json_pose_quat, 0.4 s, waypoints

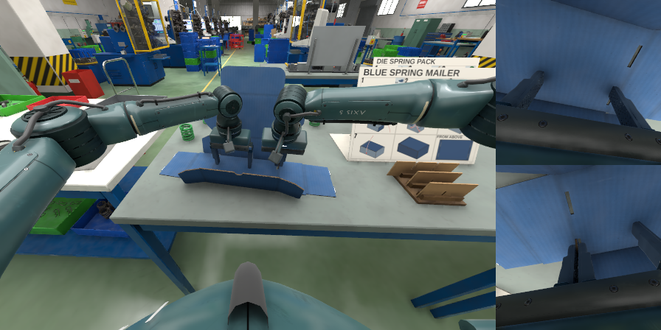R 511 -98 40, 29 -4 -96, 16 99 0, 3. L 539 48 16, 10 -2 -99, 17 99 0, 100. Base. Head 0 40. Camera 110 0 364, 77 0 -64, 0 -100 0
{"right": {"position": [0.511, -0.098, 0.040], "rotation": [0.146, 0.078, 0.986, -0.010], "gripper": 0.003}, "left": {"position": [0.539, 0.048, 0.016], "rotation": [0.051, 0.083, 0.995, -0.004], "gripper": 0.100}, "base": [0.000, 0.000, 0.000], "head": [0.000, 0.703]}

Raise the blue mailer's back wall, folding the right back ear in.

{"right": {"position": [0.512, -0.098, 0.022], "rotation": [0.124, 0.087, 0.988, -0.008], "gripper": 0.004}, "left": {"position": [0.540, 0.049, 0.002], "rotation": [0.045, 0.077, 0.996, -0.001]}}
